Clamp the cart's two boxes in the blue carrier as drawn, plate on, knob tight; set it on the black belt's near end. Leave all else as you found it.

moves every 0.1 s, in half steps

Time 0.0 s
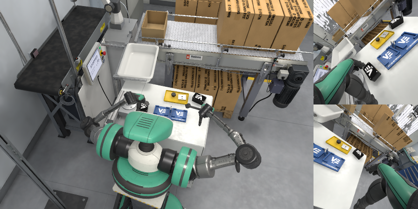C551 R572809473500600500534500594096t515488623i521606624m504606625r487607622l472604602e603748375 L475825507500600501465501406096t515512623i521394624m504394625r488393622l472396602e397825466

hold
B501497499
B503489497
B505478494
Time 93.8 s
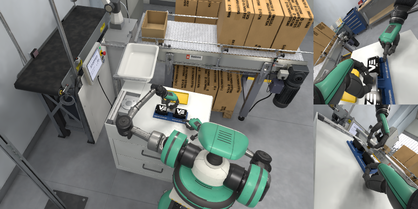C551 R558858486483594529452466581000t532578595i529610622m505540564r490537558l478537554e652825409 L528834515500600501401500486026t515473624i524432625m506432625r490458556l478458551e458790443

L500502500498618500500
L500502500498622500500e566454589
L500502500498622500500
Re498496502 L500502500500620500500e585458578
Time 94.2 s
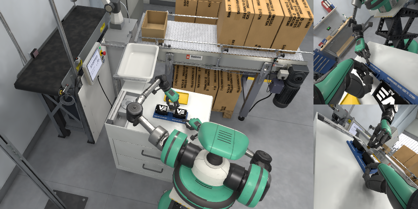C551 R558858487483594529452466581000t532578595i529610622m505540564r490537558l478537554e652825409 L528834515501600500425500566026t515474624i524432626m505432625r490457556l478458551e470782460

L500502498500620502500t502478493i498512496
L500500500500612502500
L502500500498598502500m501510496e560484536
L500500500500570502500t502476492
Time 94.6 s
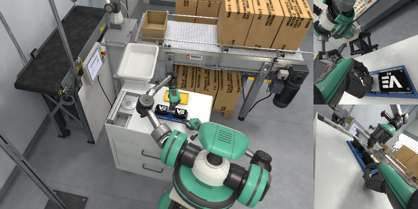C551 R558858487483594529452466581000t532578595i529610621m505540564r490537558l478537554e652825409 L528834515501600500483500599026t515474624i523432625m506433625r490457556l478458551e485777471

Ri499496500 L500500500500544502500t501481495i499509498m500508498
L500500500500522502500t500494498i500503499m499503499
Lt500501500i500499500m499500500
Ri499497501 Lt500501500i500499500m500499500
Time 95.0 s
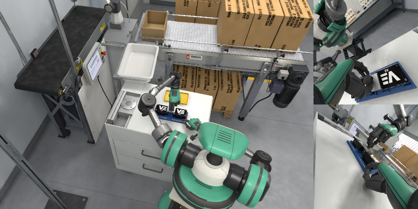C551 R558858487483594529452466581000t532578595i529610620m505540564r490537558l478537554e652825409 L528834515501600500504500600030t516476624i524430625m505431625r490457556l478458551e488776473

Ri500498501 Lt500502500i500498500m500498500
Lt500502500i500498500m500498500
Lt500506500i500495500m500494500r500501501l500501501
Ri499497502 Lt500507500i500494500m500493500r500501502
Lt500505500r500500505l501502505
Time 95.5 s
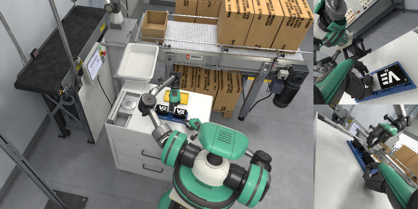C551 R558858486483594529452466581000t532578595i529611621m505540564r490537558l478537554e652825409 L528835515500600500504500600043t515482624i524425625m506425625r490458557l478459552e488776473

Ri499496502 Lr500501504l501501504
Ri499495502 Lm501499500r500501507
Ll501501503
Lr500501504
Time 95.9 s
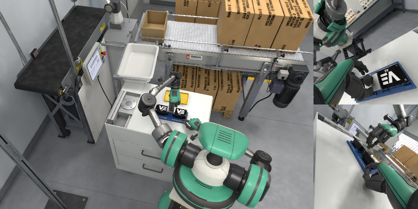C551 R558858486483594529452466581000t532578595i529610621m505540564r490537558l478537554e652825409 L528835515500600500504500600045t515483624i524423625m506423625r490459564l479461557e488776473

Lr500500502l500501503
Lr500500501
L500500500500496500500
L500500500500472500500l500499501
L500500500502444500500
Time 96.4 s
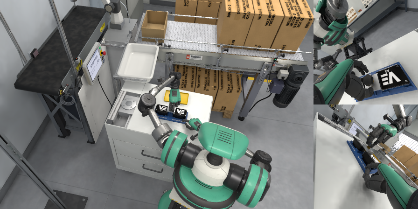C551 R558858486483594529452466581000t532578595i529610621m505540564r490537558l478537554e652825409 L528835515500600500496500600045t515484624i524423625m507423625r490460566l478461559e487777472

L498500500502416500500e454508475
L498498500500398500500
L498498500500388500500
L500500500500384498500
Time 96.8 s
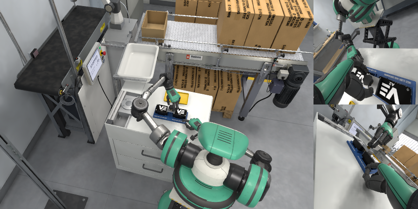C551 R558858486483594529452466581000t532578595i528610621m505540564r490537558l478537554e652825409 L528835515499600500434499575045t515484624i524423625m507423625r490460566l478461560e475780465

L500500500502384498500
L500498500502384498500
Ri500496501 L500498498500384498500
L500498500500386498500e451544417
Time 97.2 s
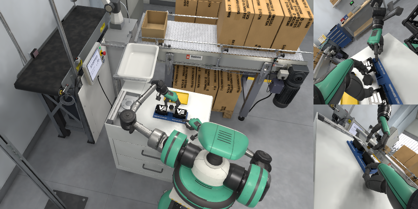C551 R558858486483594529452466581000t532578595i529610621m505540564r490537558l478537554e652825409 L528835515499600499400499501045t515484624i524423625m507423625r490460566l478461560e461788449

L502498500502388500500
L502498500502390500500e474536441
Ri500496502 L502500500502392500500
L502498500504394501500
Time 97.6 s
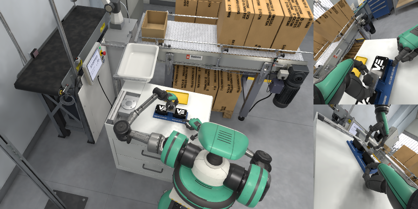C551 R558858487483594529452466581000t532578595i529610621m505540564r490537558l478537554e652825409 L528834515500600499429499429045t515484624i524423625m507423625r490460566l478461560e455794437

L500500500502394500500
L500498500502392500500
L502498502502390502500
L502498502501386504500
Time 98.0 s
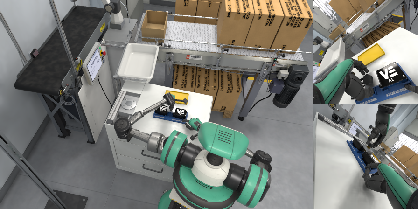C551 R558858486483594529452466581000t532578595i529610622m505540564r490537558l478537554e652825409 L528834515501600499499499400045t515484624i524423625m507423625r490460566l478461560e457791441

L502500502501384504500
L500498502501384504500e569456595
L500498502501394504500t500494500i500506500m500506500
L500496502501408504500t500488500i500511500m500511500e567464568
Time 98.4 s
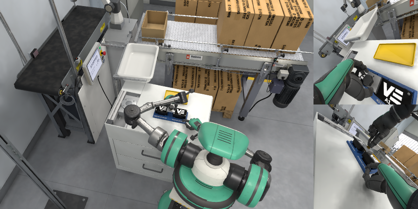C551 R558858487483594529452466581000t532578595i529610622m505540564r490537558l478537554e652825409 L528834515501600500566499424045t515483624i524423625m507423625r490460566l478461560e469783459

Ri499497501 L500500500499436504500i500511500m500511500
L500498500500470502500t500497500i500501500m500501500
Lt501488497i499503499m499503498r500500498l501500498
Lt503478493i499508497m499509496r500500497
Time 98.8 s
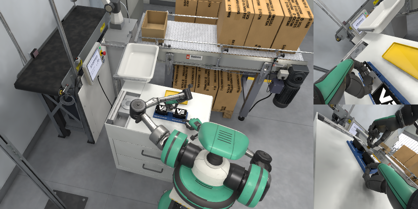C551 R558858487483594529452466581000t532578595i529610621m505540564r490537558l478537554e652825409 L528834515500600501589500454030t514476625i524431626m507431625r490460566l478461559e475780464

Lt503474491i498512496m499512495l501500497
Lt503473491i498514496m500514495r500500497
L500498500500516500500r500500497l501500498
Ri499496501 L500498500500540500500l501500498
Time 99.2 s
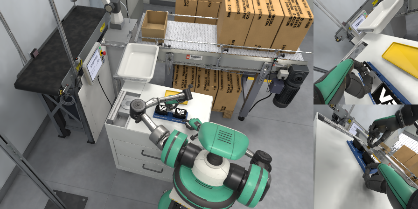C551 R558858486483594529452466581000t532578595i529610621m505540564r490537558l478537554e652825409 L528834515500600500587500450026t515474624i523432625m506432625r490460562l479461556e474780464

L500498500500566500500r500500497l500500498
L500500500498588500500
L500500500498600500500m499512496r500499497l500500498
L500500498500602498500
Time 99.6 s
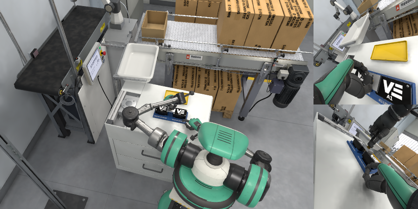C551 R558858486483594529452466581000t532578595i528610621m505540564r490537558l478537554e652825409 L528834515500600499545499411026t516474624i523432625m506433625r490460559l479461554e464786453

L500500498500598498500e451542417
L500500498500590498500r500499498l500499499
L502500498500570498500
L500500498500546498500t500475492m500511496
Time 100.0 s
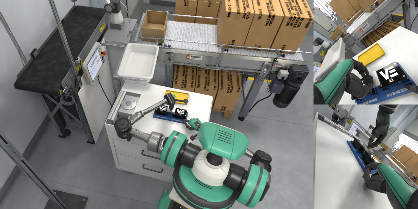C551 R558858486483594529452466581000t532578595i528610621m505540564r490537558l478537554e652825409 L528834515500600500484500401026t517474624i523432625m505433625r490458557l478460552e456792440

L500500498500526498500t499488497i500507498m500505498r499500500
Lt499500500i500501500m500499500r500501501l500501501
Lt499501500i500499500
Ri500496502 Lt499502500i500499500m500498500
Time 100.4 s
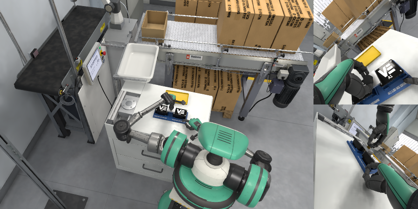C551 R558858486483594529452466581000t532578595i528610621m505540564r490537558l478537554e652825409 L528834515500600500473500404029t518475624i523430625m505432625r490459557l478460553e455793437

Lt499502500i500498500m500498500
Lt499503500i500497500m500497500
Lt499507500i500493500m500493500r500500502l501500502
Lt498506500i500495500m501494500r500499504
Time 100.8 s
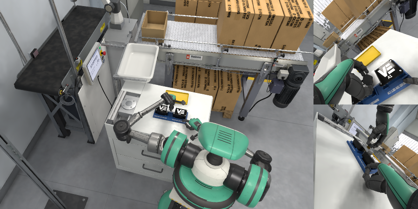C551 R558858486483594529452466581000t532578595i529610622m505540564r490537558l478537554e652825409 L528834515500600500473500404040t517480624i523424625m505426625r490459559l479461554e455793437

Lr500500504l500499504
Li501500500l500500503
Lr499500502l500500503
Lr500500502
Ri500496501 Lr500500502l500500502
Lr500500502
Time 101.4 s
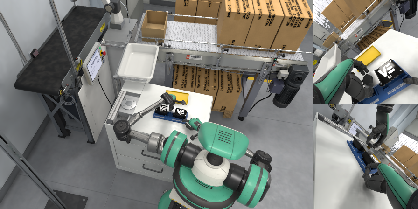C551 R558858486483594529452466581000t532578595i529610622m505540564r490537558l478537554e652825409 L528834515500600500473500404044t515483624i524423625m506424625r490459564l478461559e455793437

Lr500500502
L500500500500484500500
Ri499497501 L500500500500460500500
L500500500500434502500
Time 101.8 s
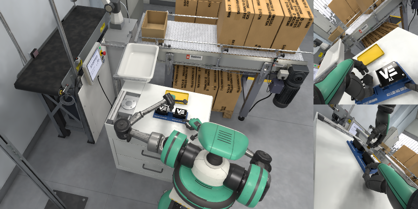C551 R558858486483594529452466581000t532578595i529610621m505540564r490537558l478537554e652825409 L528835515501600500492500400044t515483624i524423625m506424625r490459565l478460559e456792439

L502500500500412502500
L502498502500400502500
L500498502502396502500i500501500
L500498500502404502500t500494500i500506500m500506500e561462577
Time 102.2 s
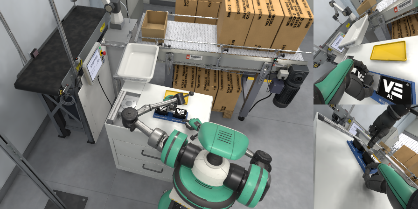C551 R558858486483594529452466581000t532578595i529610621m505540564r490537558l478537554e652825409 L528834515501600500551500414044t515483624i524423625m506424625r490459565l478460559e464785454

L500498500500416502500t500488500i500512500m500511500
L500498500500442502500t500488500i500512500m500512500
Lt500489500i500506500m500510500
L500500500500494502500t501493498i499504498m500503498
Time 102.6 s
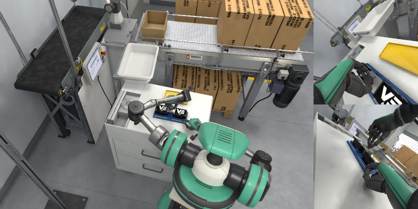C551 R558858486483594529452466581000t532578595i529610621m505540564r490537558l478537554e652825409 L528834515500600501582500443028t514475625i525432626m507432626r490459565l478460559e472781462

Lt503479493i498511496m499509495r500500498l501500498
Lt505466486i497517494m499515492r500500497
Lt505465485i497518494m499517493l501500497
Lt505464485i497520494m499518493r500500497
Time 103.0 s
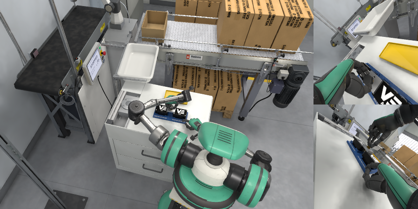C551 R558858486483594529452466581000t532578595i529610621m505540564r490537558l478537554e652825409 L528834515500600501582501443026t515473624i524433625m506432625r490459563l479460557e473781463

Lr500500497l500500498
Ri500496502 Li497521493l500500498
Lr500500497l500499498
L498500500498518500500
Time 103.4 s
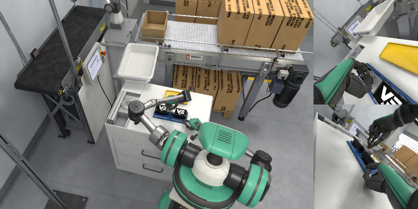C551 R558858486483594529452466581000t532578595i529610622m505540564r490537558l478537554e652825409 L528834515500600501581501442025t515474624i525433625m505433625r491459559l479460554e473781463

L498500500498546500500t506464484r500499497l500499498
Ri500497501 L496500499498570498500
L496500499500580498500
L496500499502564500500t499464485m501515493r499499499l500499498
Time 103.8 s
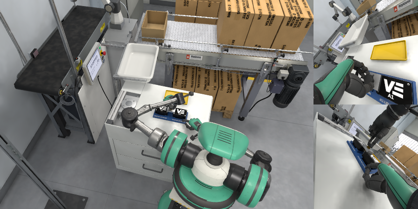C551 R558858486483594529452466581000t532578595i529610622m505540564r490537558l478537554e652825409 L527834515500600500545500411024t523473624i525433626m505436624r491459557l478459552e464785453

L500500500502532500500t495465485
Ri499497501
Lt492466486m500513494r500499499
L500500500
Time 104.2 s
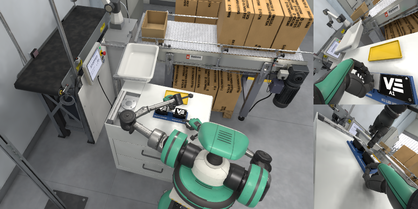C551 R558858486483594529452466581000t532578595i529610621m505540564r490537558l478537554e652825409 L527834515500600501539501408023t523473624i525433625m505436624r490457556l478458551e462787450

Lt491466486i496520493
hold
Ri499496501 L498502500t491467486m501513494
hold
L498502500
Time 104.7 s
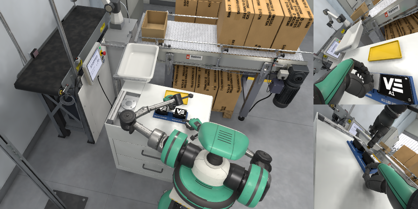C551 R558858486483594529452466581000t532578595i529610621m505540564r490537558l478537554e652825409 L527834515500600501539501408024t522473624i524433625m505435625r490457556l478458551e462787450

Lt490466486
hold
L498502500498508500500
L498502502498534500500e482516469
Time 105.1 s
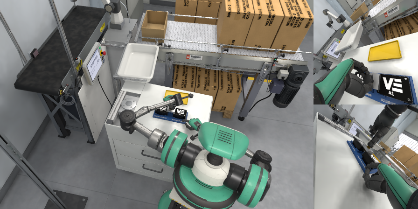C551 R558858486483594529452466581000t532578595i529610621m505540564r490537558l478537554e652825409 L528834515500600500537500407024t519473624i524433625m506434625r490457556l478458551e461787450

L496502501500554500500t491466485m500515493
L496502501500542500500
Ri498496502
hold
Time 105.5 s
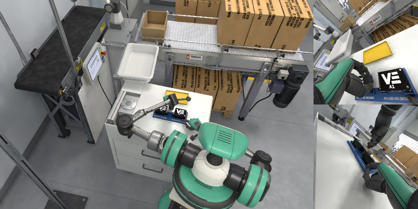C551 R558858486483594529452466581000t532578595i529610621m505540564r490537558l478537554e652825409 L527834515500600500513500401024t519473624i524434625m505434624r490457556l478458551e458789444

Lt490465485
L498502500500508500500
L498502502500530500500e489516475
L498502502500546500500
